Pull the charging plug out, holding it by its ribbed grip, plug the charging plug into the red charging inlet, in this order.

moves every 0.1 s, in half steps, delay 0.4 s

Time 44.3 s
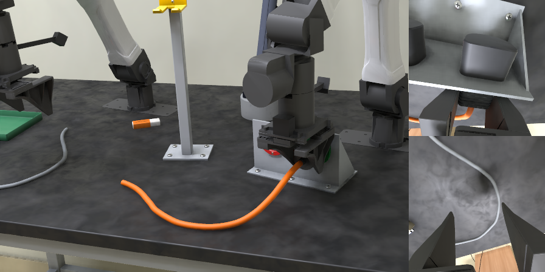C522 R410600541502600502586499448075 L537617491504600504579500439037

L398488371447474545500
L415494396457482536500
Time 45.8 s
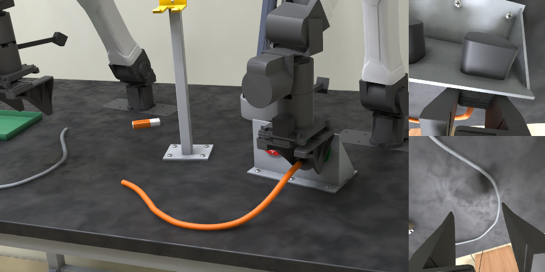C522 R410600541502600502586499448075 L537617490504600504582499443037

L406492386453496540500
L407492390451520538500
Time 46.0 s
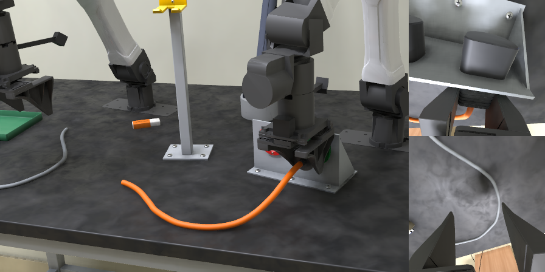C522 R410600541502600502586499448075 L537617491504600504579499438037

L410494390453500537500
L414494392455476537500
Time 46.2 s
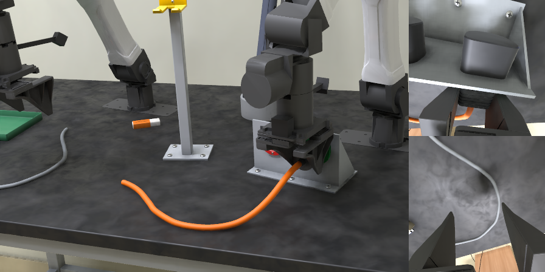C522 R410600541502600502586499448075 L537617490504600504582499443037

L415494396457496536500
L415494399456524534500
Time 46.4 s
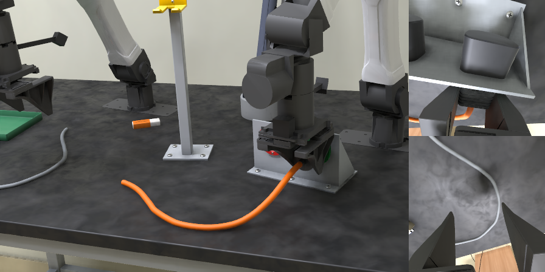C522 R410600541502600502586499448075 L537617491504600504580499440037

L408492389451514538500
L424484407461490535500
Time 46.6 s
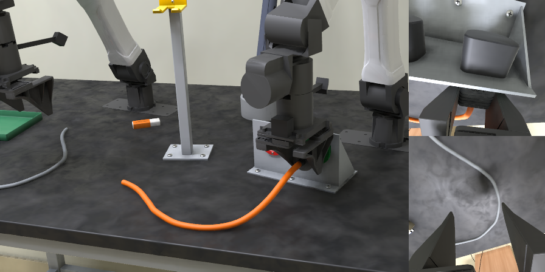C522 R410600541502600502586499448075 L537617490505600504582498443037

L461488457482484516500
L503500503501492499500
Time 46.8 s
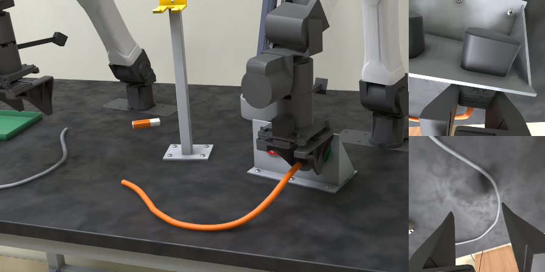C522 R410600541502600502586499448075 L535617489502600502579499439037

L522504521509496492500
L521504524509500492500
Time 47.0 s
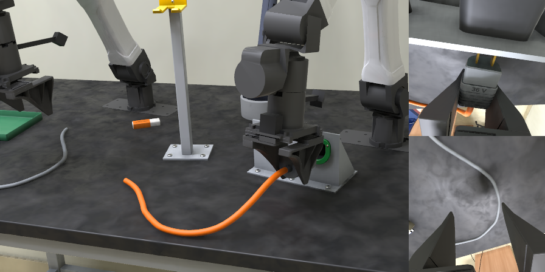C522 R410600541502600502586499448075 L526616478488598486578500438037

L512502516506500495500
hold
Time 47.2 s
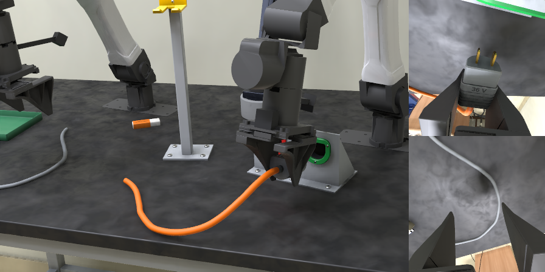C522 R410600541502600502586499448075 L526617478489598486580500441037

hold
hold
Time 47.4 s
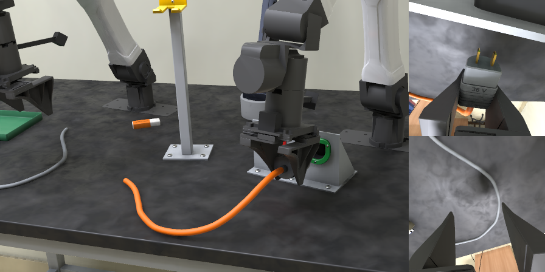C522 R410600541502600502586499448075 L528617480492599489580500441037

L481498517512500492500
L461498538524500484500
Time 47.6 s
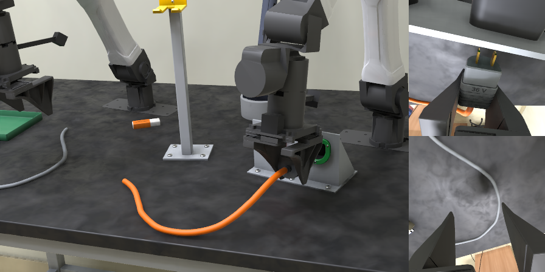C522 R410600541502600502586499448075 L529617482494599491580500440037

L445498549528500480500
L442496555526500482500
L446494554519502488500
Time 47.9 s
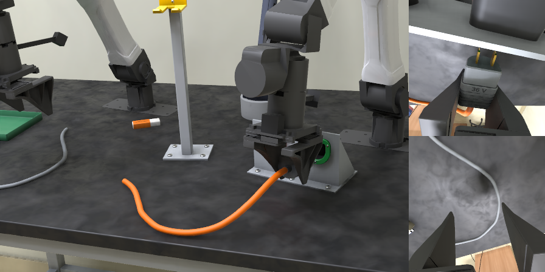C522 R410600541502600502586499448075 L529617483496600494580500440037

L453496550
L474498542
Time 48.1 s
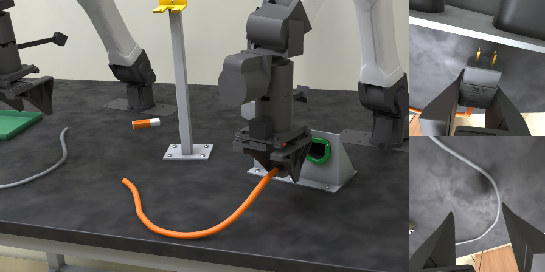C522 R411600541502600502586499449075 L524617488504600504580499440037

L490498533
L497498521
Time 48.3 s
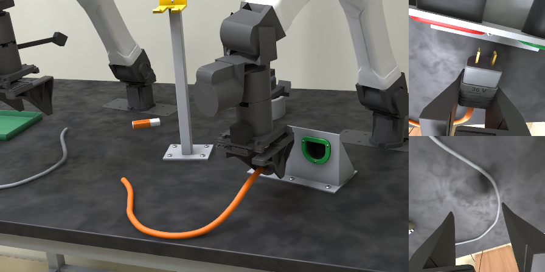C522 R410600541502600502586499448075 L519617493510599511580499440037

hold
hold
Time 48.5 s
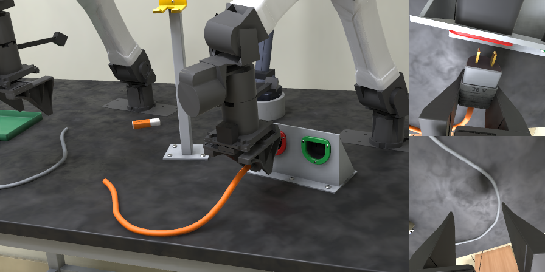C522 R410600541502600502586499448075 L516617497510599511580499440037

hold
L505490509501498499500
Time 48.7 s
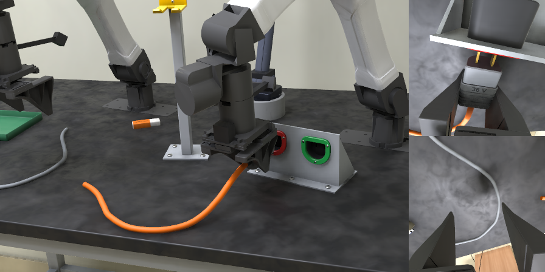C522 R410600541502600502586499448075 L516618499510599512580499440037

L515488514503498497500
L516488518503500497500
L514490522503502497500
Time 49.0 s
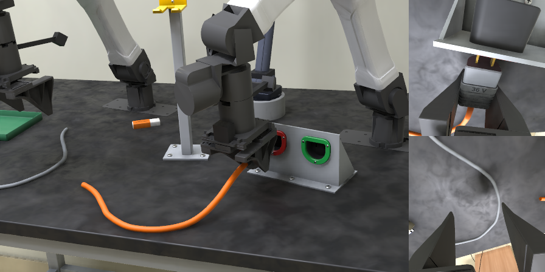C522 R410600541502600502586499448075 L516618499510599512580499440037

L515490519506500497500
L515492519506500497500
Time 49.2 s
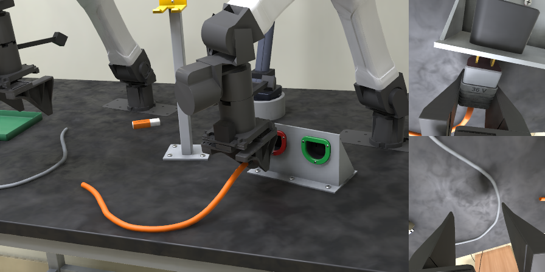C522 R410600541502600502586499448075 L518617500511599512580498441037

L509498513503500497500
L508504512500500500500
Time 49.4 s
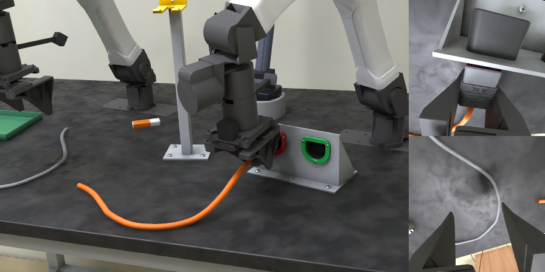C522 R410600541502600502586499448075 L519617501512598513580498440037

L513500518497500503500
L521492529497500503500
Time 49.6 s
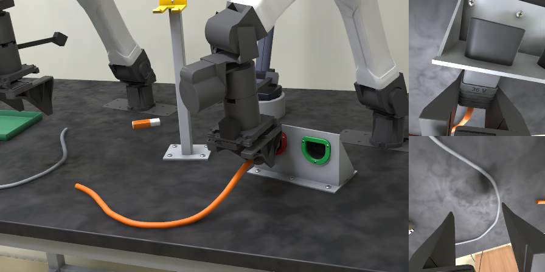C522 R410600541502600502586499448075 L520617502512598513580498440037

L533486540500500497500
L547480555509500489500
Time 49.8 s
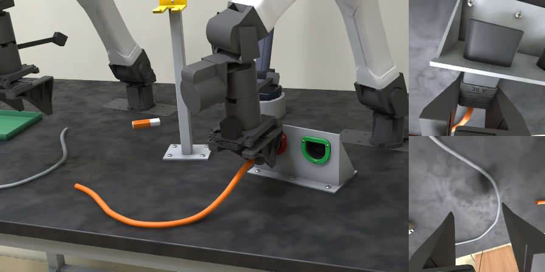C522 R410600541502600502586499448075 L520617502513598512580497440037

L548480559516500485500
hold
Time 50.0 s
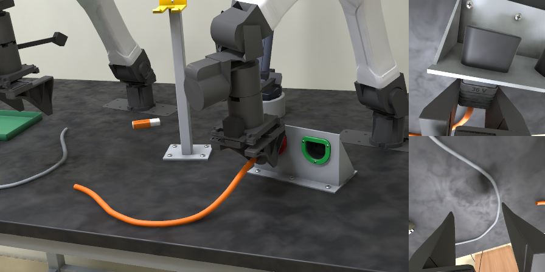C522 R410600541502600502586499448075 L521617502509599508580498440037

hold
L598460603548516457500
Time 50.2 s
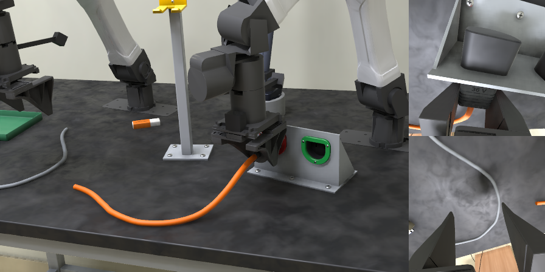C522 R410600541502600502586499448075 L521617503507600504580497440037

L644440642570524437500
L657430652569494424500
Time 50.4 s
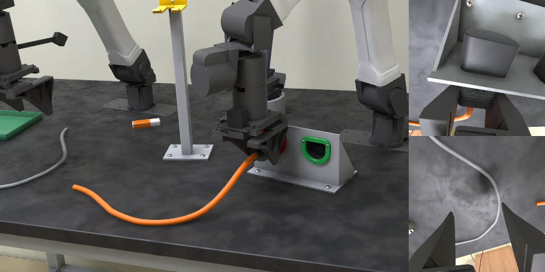C522 R410600541502600502586499448075 L521617503506600503580497440037

L659426656567468419500
L653426656572496427500
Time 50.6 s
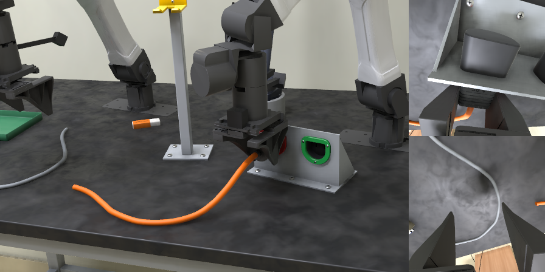C522 R410600541502600502586499448075 L522617503506600504579497438037

L652426657579522432500
L650424653572500427500
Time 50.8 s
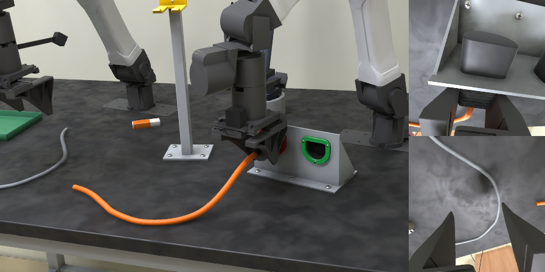C522 R410600541502600502586499448075 L523617504508600505579496439037

L655426654567472421500
L653426656573496426500
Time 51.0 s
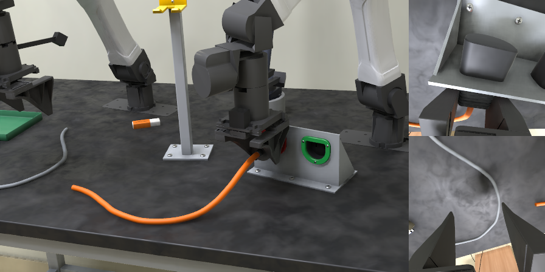C522 R410600541502600502586499448075 L523617504509600504581496442037

L649424654580522434500
L653426656575500428500
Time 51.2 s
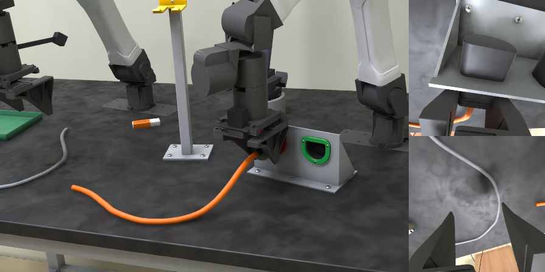C522 R411600541502600502586499449075 L523617504508600504579496439037

L653426656567472419500
L653426656572496425500
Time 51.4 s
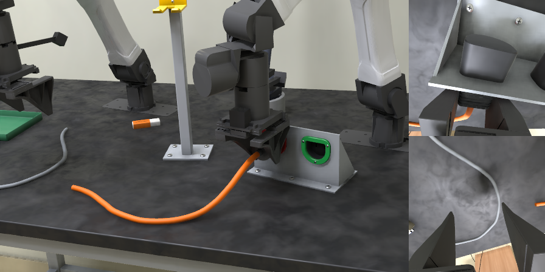C522 R410600541502600502586499448075 L523617504508600504581496441037

L650424655580522431500
L653426656575500425500
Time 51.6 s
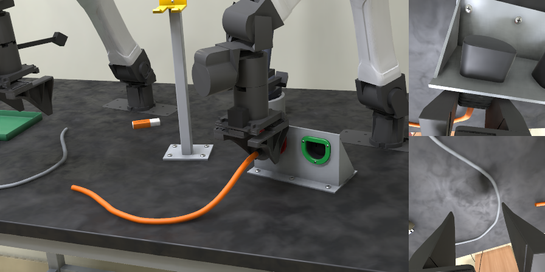C522 R410600541502600502586499449075 L523617504507600504579497438037

L652426654567472419500
L652426654572494425500
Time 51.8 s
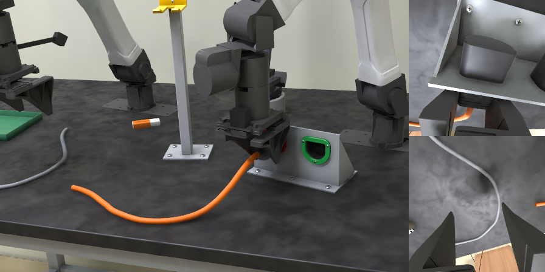C522 R410600541502600502586499448075 L523617504508600504581496441037

L650426655579522432500
L650426655573500426500
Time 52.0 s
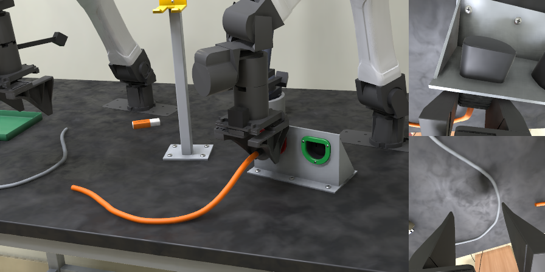C522 R411600541502600502586499449075 L523617504508600504579497439037

L652424654567472419500
L652426654572494425500
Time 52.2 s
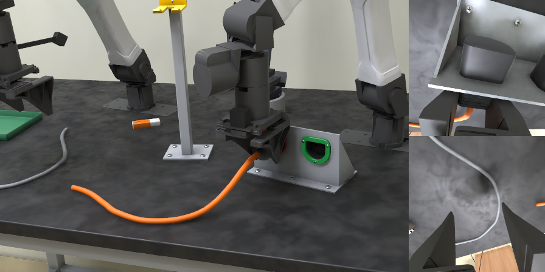C522 R410600541502600502586499448075 L523617504508600504581496441037

L650426655580522434500
L650424655575500428500
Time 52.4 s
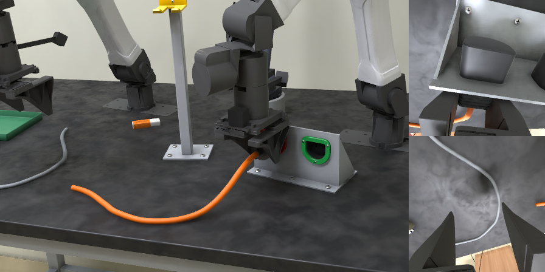C522 R411600541502600502586499449075 L523617504508600504579496439037

L652426654568472420500
L650426655572494425500
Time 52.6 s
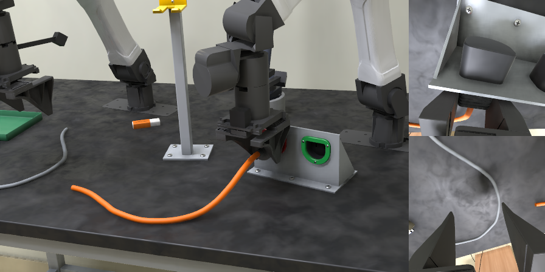C522 R410600541502600502586499448075 L524617504509600504581495441037

L647424655579522432500
L650426655575500428500
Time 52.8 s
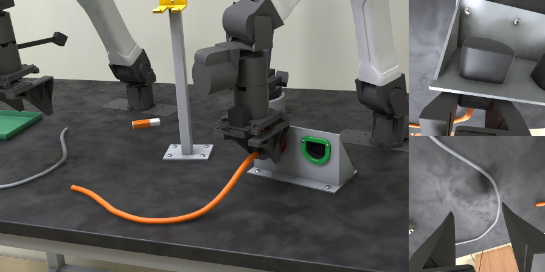C522 R411600541502600502586499449075 L524617504508600504579496439037

L652426654567472421500
L650426655573494426500
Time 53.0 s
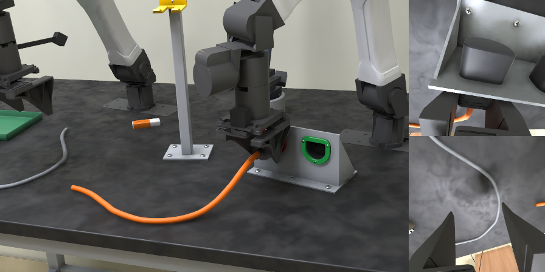C522 R410600541502600502586499448075 L524617504509600504580496441037

L649424654580522431500
L652426654575500428500
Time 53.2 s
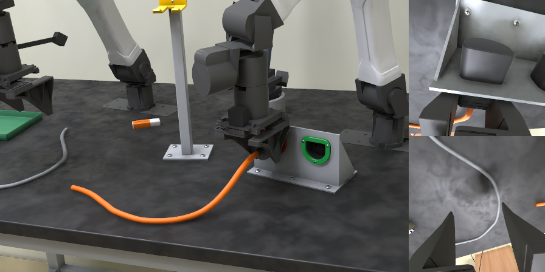C522 R411600541502600502586499449075 L524617504508600504579496439037

L652426654567472421500
L652426654572494425500
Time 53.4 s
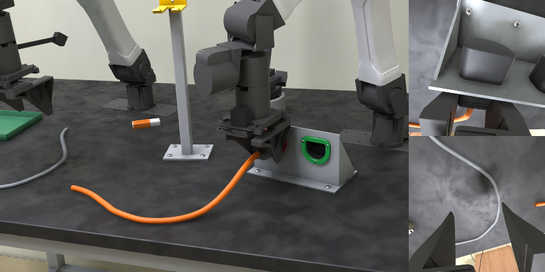C522 R410600541502600502586499448075 L524617504508600504580496441037

L648424652579522432500
L652426654575500428500
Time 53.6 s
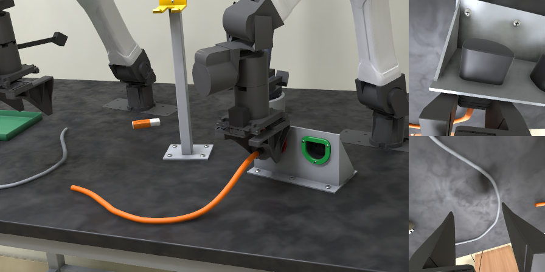C522 R411600541502600502586499449075 L524617505508600505579496439037

L652426654567472421500
L652426654572494425500
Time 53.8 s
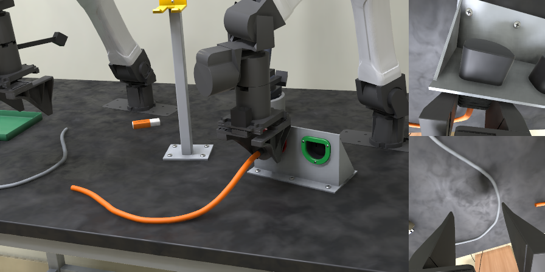C522 R410600541502600502586499448075 L524617505508600504581496441037

L649424654579522432500
L650424653573500426500
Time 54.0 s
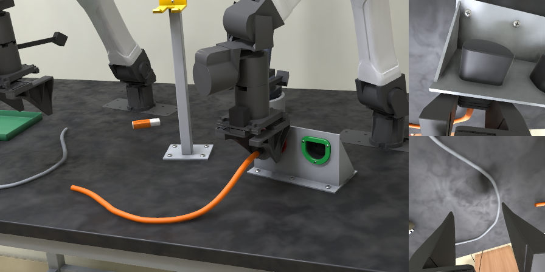C522 R411600541502600502586499449075 L524617505508600505579496439037

L650426653567472419500
L650426653572494425500
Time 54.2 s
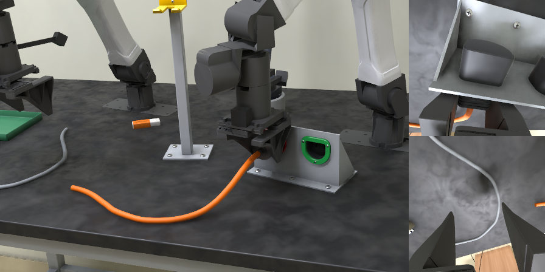C522 R410600541502600502586499448075 L524617505508600504581496441037

L649426654580522434500
L650426653575500428500
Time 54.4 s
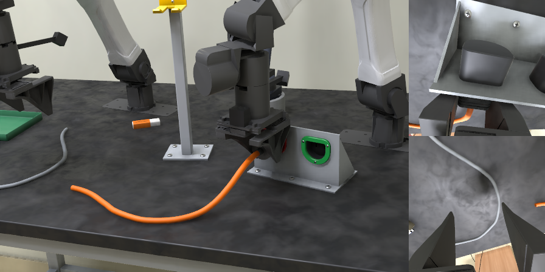C522 R410600541502600502586499449075 L524617505508600505579497438037

L650426653567472421500
L650426653572494425500
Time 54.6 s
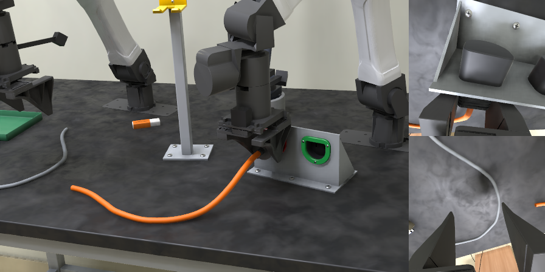C522 R410600541502600502586499448075 L524617505509600504581495441037

L648424652579522432500
L650426653575500428500
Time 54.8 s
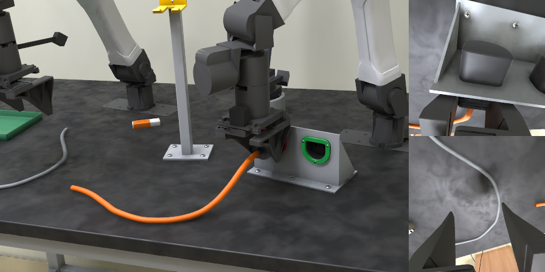C522 R411600541502600502586499449075 L524617505508600505579496439037

L650426653567472421500
L650426653572494425500
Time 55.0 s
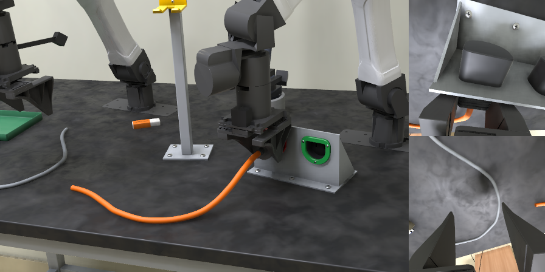C522 R410600541502600502586499448075 L524617505509600505580496441037

L648424652579522432500
L650426653575500428500
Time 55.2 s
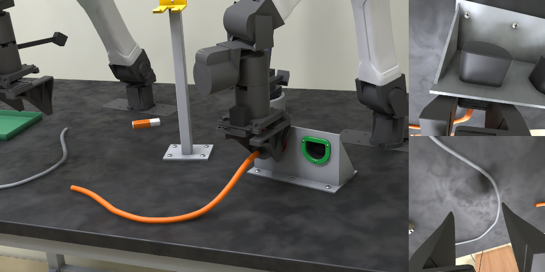C522 R411600541502600502586499449075 L524617505509600505579496439037

L650426653567472421500
L650426653572494425500
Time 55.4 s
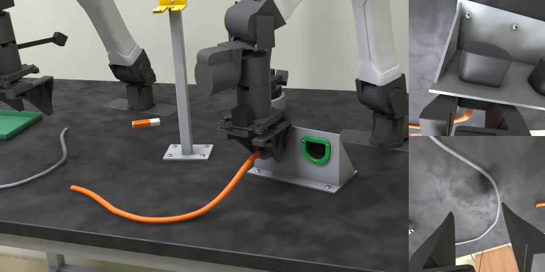C522 R410600541502600502586499448075 L524617505509600505580496441037

L642428647577522436500
L618448623560500444500
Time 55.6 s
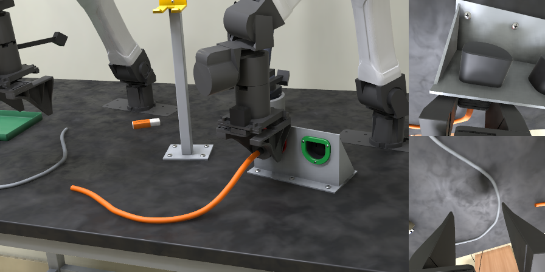C522 R411600541502600502586499449075 L524617505509600505579496439037

L589468590535472455500
L546486548518480476500
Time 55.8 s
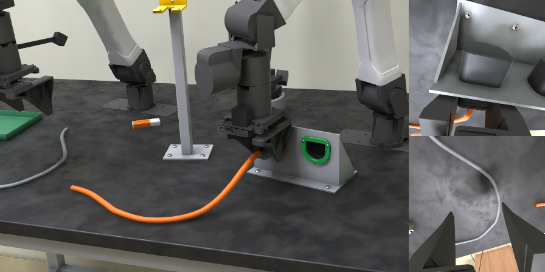C522 R410600541502600502586499448075 L524617505509600505581496441037

L504498507504500499500
L477500480492502510500
